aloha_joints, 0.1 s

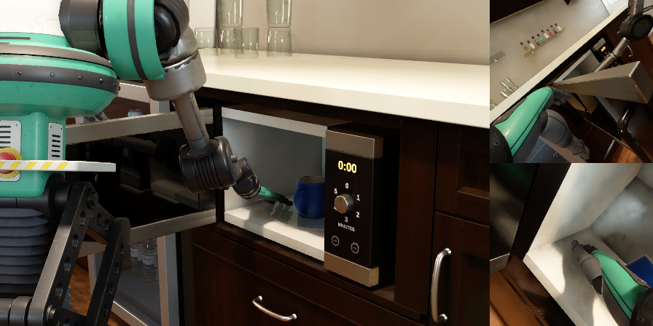R joints 31 13 -6 63 -14 -37 42, 636 -328 -20, 17 -4 -98, 89 -42 17, 29, tips 55 104 74, 26 141 101, 6 155 100, -17 145 97, -40 123 85. L joints 26 32 -15 109 88 -67 -56, 486 74 234, 11 -47 -87, -19 85 -49, 96, tips 15 12 123, 21 -106 124, 4 -106 125, -13 -107 122, -28 -104 102. Torso joints 149. Camera -982 -502 536, 96 12 -23, 12 -99 -2
[0.450, 0.558, -0.264, 1.896, 1.541, -1.170, -0.980, 1.00, 0.015, 0.012, 0.123, 0.021, -0.106, 0.124, 0.004, -0.106, 0.125, -0.013, -0.107, 0.122, -0.028, -0.104, 0.102, 0.534, 0.218, -0.107, 1.099, -0.239, -0.646, 0.726, 0.30, 0.055, 0.104, 0.074, 0.026, 0.141, 0.101, 0.006, 0.155, 0.100, -0.017, 0.145, 0.097, -0.040, 0.123, 0.085, 0.149]

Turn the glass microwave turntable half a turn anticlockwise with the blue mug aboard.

[0.453, 0.557, -0.265, 1.895, 1.539, -1.170, -0.979, 1.00, 0.015, 0.012, 0.123, 0.021, -0.106, 0.124, 0.004, -0.106, 0.125, -0.013, -0.107, 0.122, -0.028, -0.104, 0.102, 0.413, 0.216, -0.094, 1.254, -0.246, -0.712, 0.734, 0.28, 0.056, 0.104, 0.075, 0.027, 0.143, 0.097, 0.003, 0.149, 0.106, -0.018, 0.143, 0.099, -0.040, 0.123, 0.085, 0.149]
